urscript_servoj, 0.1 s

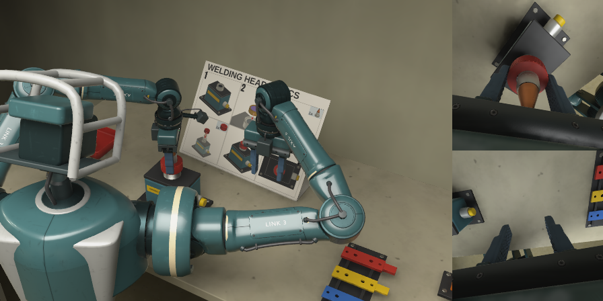R joints 16 98 19 119 -65 116 -124, 284 -397 220, 0 -1 -100, -35 -94 1, 54. L joints 127 -14 -111 71 -46 77 165, 390 -147 153, 1 0 -100, -100 -2 -1, 57. Torso joints 313. Base. Camera -704 -343 999, 81 4 -59, 6 -100 2
servoj([0.2756, 1.7082, 0.3338, 2.0819, -1.1302, 2.0183, -2.1692]) # right
rq_move(131) # right
servoj([2.2206, -0.2514, -1.9342, 1.2449, -0.7972, 1.3475, 2.8813]) # left
rq_move(123) # left
set_torso([0.313])
set_base([0.000, 0.000, 0.0000])

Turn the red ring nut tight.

servoj([0.2761, 1.7087, 0.3343, 2.0828, -1.1291, 2.0184, -2.1682]) # right
servoj([2.2181, -0.2457, -1.9282, 1.2533, -0.8043, 1.3479, 2.8526]) # left
rq_move(146) # left
